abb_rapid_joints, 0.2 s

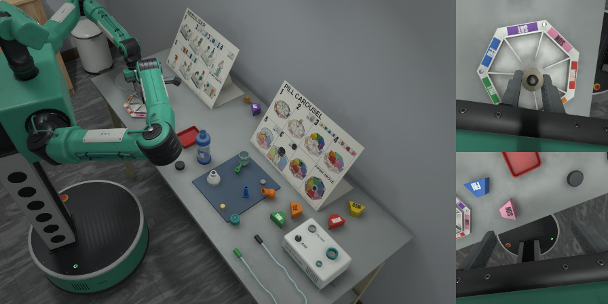R joints 113 39 -99 124 -73 84 -97, 437 -122 203, 0 1 -100, 0 -100 -1, 110. L joints 94 58 -104 130 89 -62 -13, 438 171 71, 4 -32 -95, -100 -10 0, 28. Torso joints 559. Base. Camera 263 -1215 1239, 26 60 -76, 92 -39 1
T_ROB_R: MoveAbsJ [112.7,39.2,-99.2,124.4,-72.6,84.4,-97.0], vmax, fine, tool0;
T_ROB_R: g_MoveTo 110.0;
T_ROB_L: MoveAbsJ [93.9,58.3,-103.6,130.4,88.8,-62.2,-13.4], vmax, fine, tool0;
T_ROB_L: g_MoveTo 28.2;
Set_torso [559.2];
Set_base [0.0,0.0,0.0];

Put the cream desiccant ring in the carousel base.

T_ROB_R: MoveAbsJ [112.6,39.2,-99.3,124.5,-72.8,84.4,-97.0], vmax, fine, tool0;
T_ROB_L: MoveAbsJ [91.3,58.0,-104.8,130.0,85.4,-60.3,-13.1], vmax, fine, tool0;
T_ROB_L: g_MoveTo 18.7;
